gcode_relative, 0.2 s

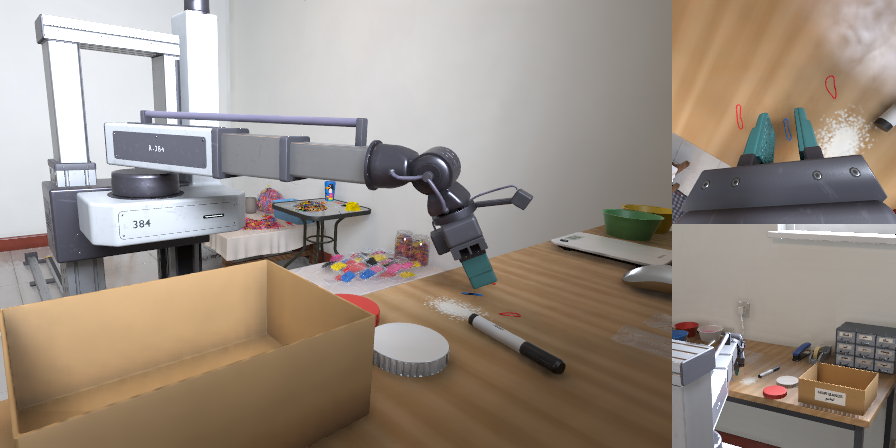R 724 318 36, 37 30 -88, 63 -78 0, 27. Camera 1084 -286 265, -75 62 -23, 63 78 4

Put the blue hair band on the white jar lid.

G91 G1 X0.0 Y0.0 Z-4.1
